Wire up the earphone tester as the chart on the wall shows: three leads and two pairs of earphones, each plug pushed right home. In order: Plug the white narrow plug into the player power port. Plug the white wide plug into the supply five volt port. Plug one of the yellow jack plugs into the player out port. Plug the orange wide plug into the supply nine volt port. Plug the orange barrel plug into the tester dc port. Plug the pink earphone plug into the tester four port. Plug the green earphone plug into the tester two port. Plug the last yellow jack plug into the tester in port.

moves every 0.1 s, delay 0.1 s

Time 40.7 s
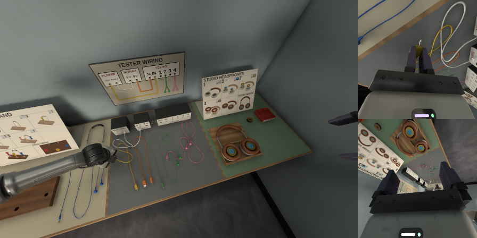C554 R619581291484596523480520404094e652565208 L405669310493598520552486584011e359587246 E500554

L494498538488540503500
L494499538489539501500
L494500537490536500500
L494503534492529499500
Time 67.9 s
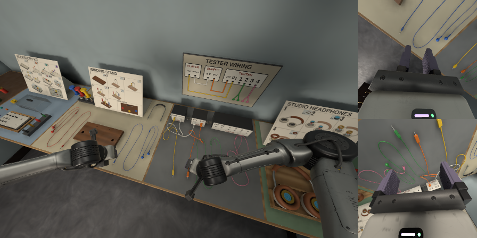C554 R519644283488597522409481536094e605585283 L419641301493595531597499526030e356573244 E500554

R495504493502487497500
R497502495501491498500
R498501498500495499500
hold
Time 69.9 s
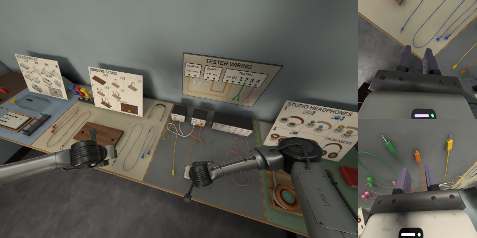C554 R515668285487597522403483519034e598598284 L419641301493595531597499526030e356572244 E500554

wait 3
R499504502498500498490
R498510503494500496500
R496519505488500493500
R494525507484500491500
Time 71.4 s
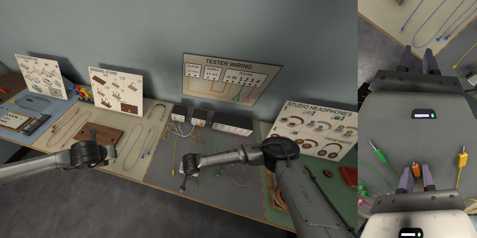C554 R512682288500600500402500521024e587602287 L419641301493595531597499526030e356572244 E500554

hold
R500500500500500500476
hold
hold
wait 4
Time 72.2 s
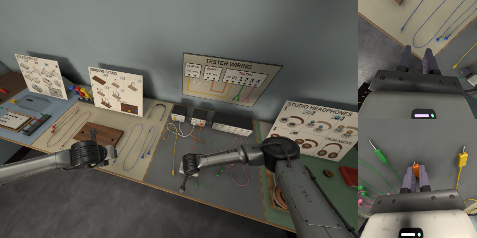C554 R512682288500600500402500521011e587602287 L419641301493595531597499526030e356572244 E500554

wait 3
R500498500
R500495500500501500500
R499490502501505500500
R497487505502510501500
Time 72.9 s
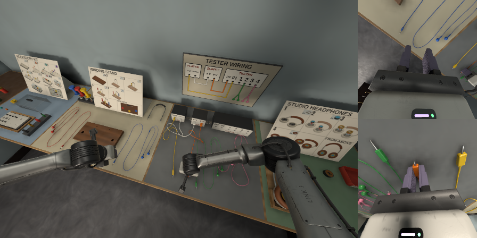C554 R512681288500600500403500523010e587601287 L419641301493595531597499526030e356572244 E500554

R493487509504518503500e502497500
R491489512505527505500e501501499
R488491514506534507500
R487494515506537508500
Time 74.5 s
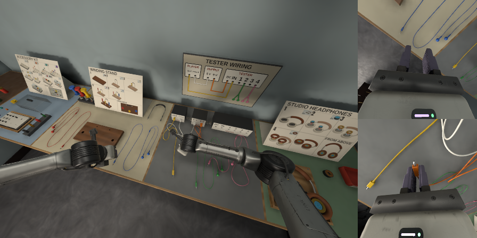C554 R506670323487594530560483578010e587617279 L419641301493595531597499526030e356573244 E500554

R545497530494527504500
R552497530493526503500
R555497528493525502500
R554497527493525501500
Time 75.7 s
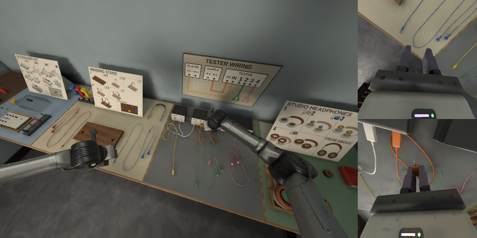C554 R547667348499598519599499513010e599612277 L419641301493595531597499526030e356573244 E500554

hold
R503502500498503500500
R508505500496508501500
R517508500493515502500
R525511500490521502500
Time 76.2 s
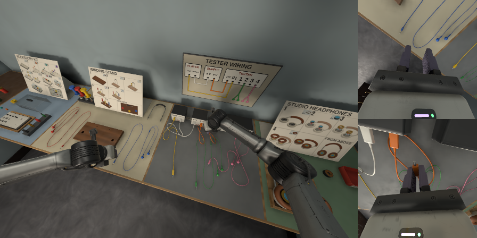C554 R549668348499599515600500505010e598613276 L419641301493595531597499526030e356573244 E500554

R526512502489522501500
R522511504491519500500
R514507507495512500500
R507504508498505500500
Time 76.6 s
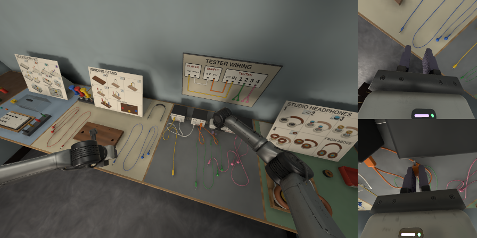C554 R559673349500600501597500476010e596613277 L419641301493595531597499526030e356573244 E500554

R503501509
R502500508
R502500507
R502500507
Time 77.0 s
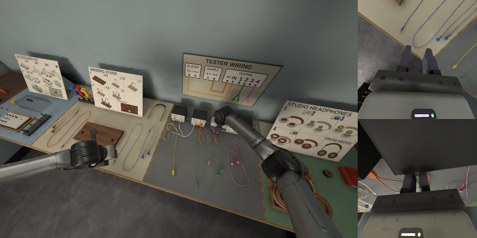C554 R561674353500600500597500474010e593613279 L419641301493595531597499526030e356573244 E500554

R501499506
R501499505
hold
hold
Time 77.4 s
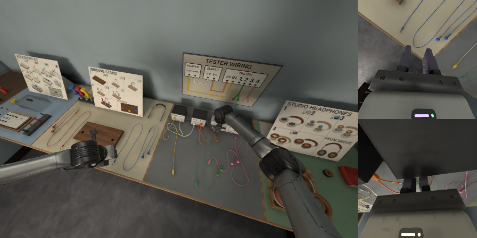C554 R561674354500600499597500474010e591612280 L419641300493595530597499526030e356572244 E500554

hold
R501499506
R502499508
R502499509
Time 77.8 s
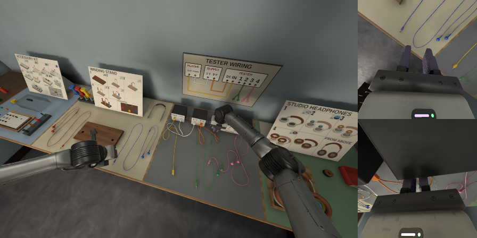C554 R561674355500600499597500474010e591612281 L419641300493595530597499526030e356572245 E500554

R503499510
hold
R502499508
hold
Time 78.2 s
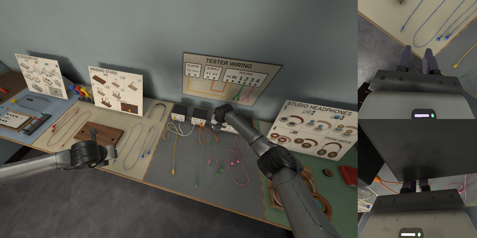C554 R561673356500600499597500474010e590611282 L419641300493595530597499526030e356572245 E500554

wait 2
R502499509
hold
R502499508
R501499504
R500499500
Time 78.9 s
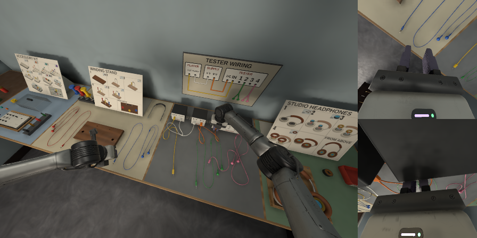C554 R561673356500600499597500474010e590611282 L419641300493595530597499526030e356572245 E500554

R500499499
hold
hold
hold
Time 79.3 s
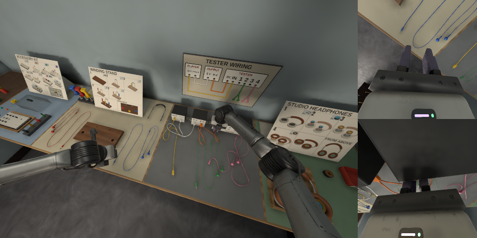C554 R561674355500600500597500474010e591612280 L419641301493595531597499526030e356572244 E500554

R499499499500500500515
hold
hold
hold
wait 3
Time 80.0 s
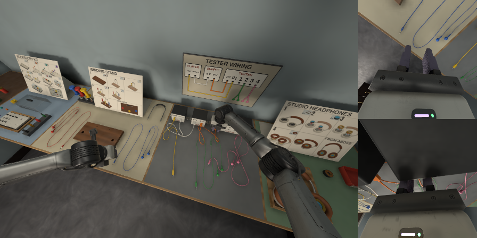C554 R561673355500600500597500474025e591612280 L419641301493595531597499526030e356573244 E500554

hold
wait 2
R500498499500500500506
R500495498
R499489495500498500500
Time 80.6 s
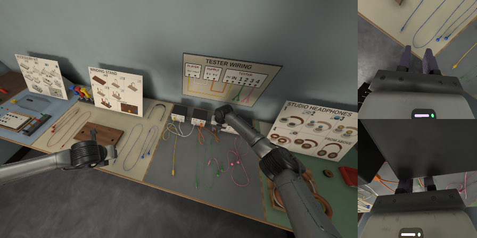C554 R561672354500600500597500474026e592612280 L419641301493595531597499526030e356573244 E500554

R498484491501494500500
R497483486504485499500
R496485481506477499500e527495489
R494489478507469498500e529494486
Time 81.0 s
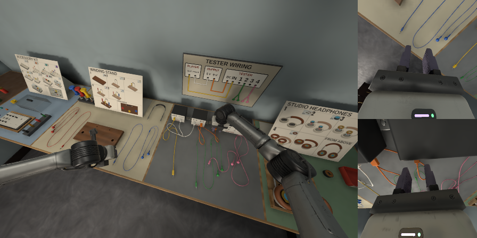C554 R560666350500600504599500489031e597611278 L419641301493595531597499526030e356573244 E500554

R494492477508463497500
R494494477509460496500
R494494477510460494500
R494495476509461493500
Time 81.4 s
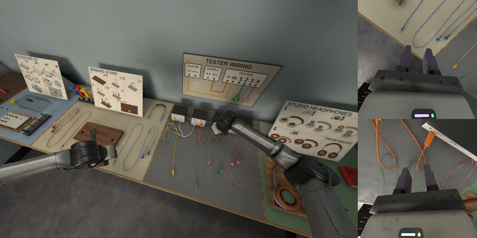C554 R557662339500598519587491548031e612608270 L419641301493595531597499526030e356572244 E500554

R494495476509462492500
R494495477509462490500
R494497476507461489500e515489492
R494500476504461488500e511489495
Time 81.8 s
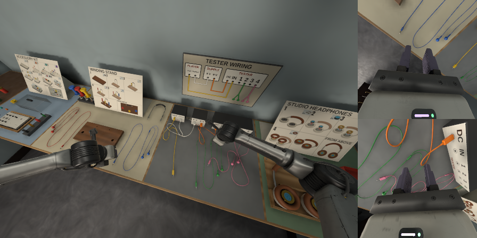C554 R554660329499595531546472585031e619605265 L419641301493595531597499526030e356572244 E500554

R494504475502462488500e509491496
R494507474500462488500
R493509473498461488500
R494509474498461488500
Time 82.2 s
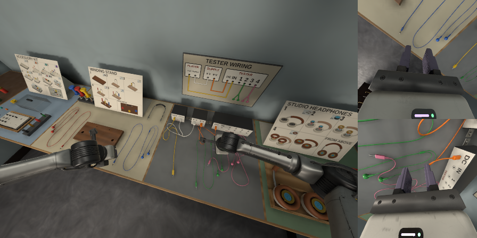C554 R552662319498595532495468595031e622602264 L419641301493595530597499526030e356572244 E500554

R494510474498461488500
R494510474498461488500
R494509475498462489500
R494508478498467491500
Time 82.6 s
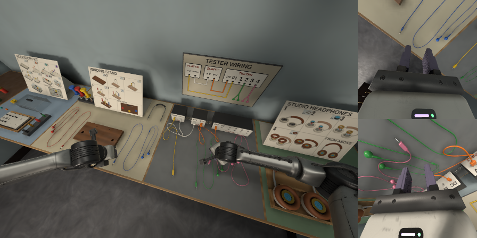C554 R550667308498596528439476576031e623601264 L419641301493595531597499526030e356572244 E500554

R496507482499473493500
R497504488499482496500
R499502494499491498500
R499500499500497499500
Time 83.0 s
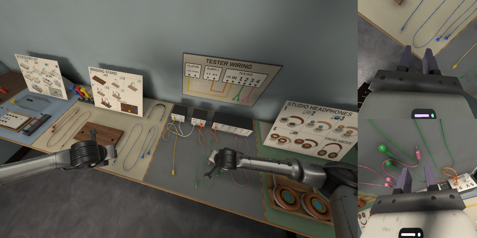C554 R548669301497597526415484550031e623599264 L419641301493595531597499526030e356572244 E500554

hold
R500500500
hold
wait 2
R499504501497500500490e496497505
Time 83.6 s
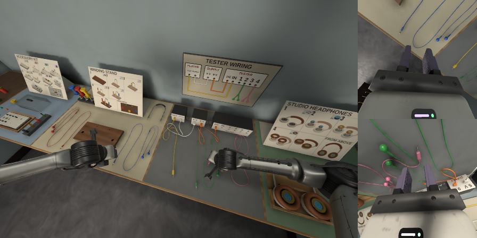C554 R548669301497597526415484550031e623599264 L419641301493595531597499526030e356572244 E500554

R498509503492500499500
R497518508486501498500
R496524510482502498500
R496523507485501499500
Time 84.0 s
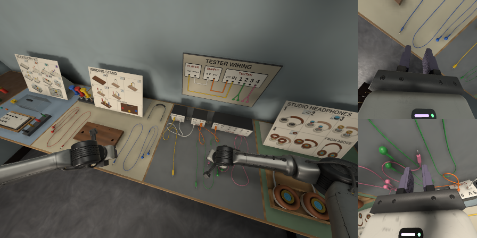C554 R547673303499599515415491551021e619600268 L419641301493595531597499526030e356573244 E500554

R498519504491500500500
R500513501
R501507500
R500502500
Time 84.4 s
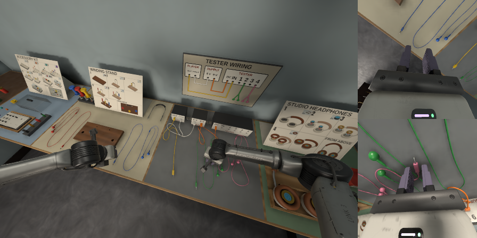C554 R546682305500600500415500553021e614603271 L419641301493595531597499526030e356572244 E500554

hold
hold
R500500500
hold
hold
R500500500500500500478
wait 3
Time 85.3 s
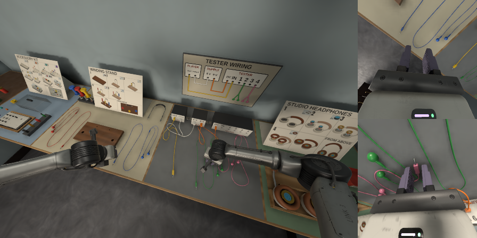C554 R546682305499600500415500553021e614603271 L419641301493595531597499526030e356572244 E500554

hold
hold
hold
hold
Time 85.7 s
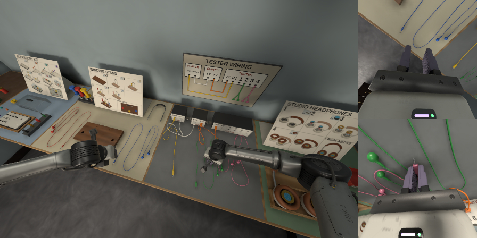C554 R546682305499600500415499553008e614603271 L419641301493595531597499526030e356572244 E500554

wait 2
R500498500
R500496500500501500500
R498491501501505500500
R496486503503509500500
R493486507505518501500
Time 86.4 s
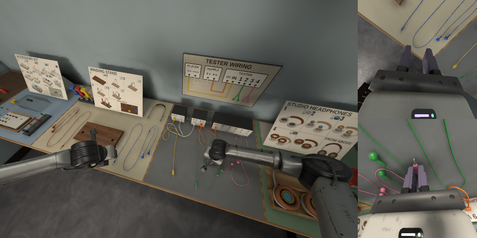C554 R546679305499600501418499557008e614602271 L419641301493595531597499526030e356572244 E500554

R490488510506526503500
R486492512508533505500
R485494513509536506500
R486495514509537507500
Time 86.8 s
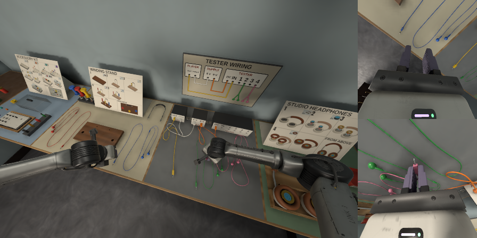C554 R542675309498599510441490580008e613604271 L419641301493595531597499526030e356573244 E500554

R488494515508537508500
R491494517506537509500e494510499
R494495519505537510500e494509499
R497495521504538511500e494510498
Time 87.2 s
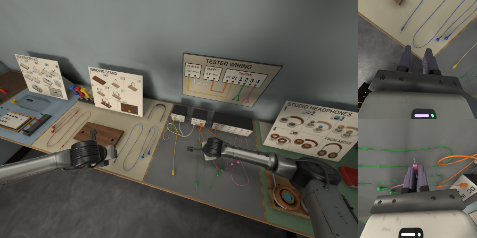C554 R537673315496597523493477597008e611609270 L419641301493595531597499526030e356572244 E500554

R499495521503538512500
R500495521502537512500
R502496520502535512500
R512496517501533511500
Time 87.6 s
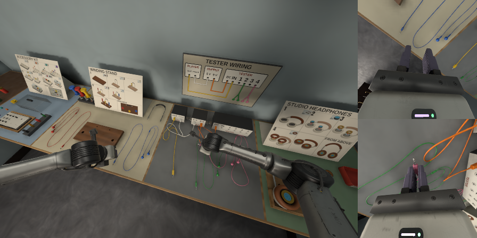C554 R536671325494595531554477581008e608615269 L419641301493595531597499526030e356573244 E500554

R524496512499531509500
R540497507498527507500
R552498502497523505500e527492482
R559498499496521504500e531488480
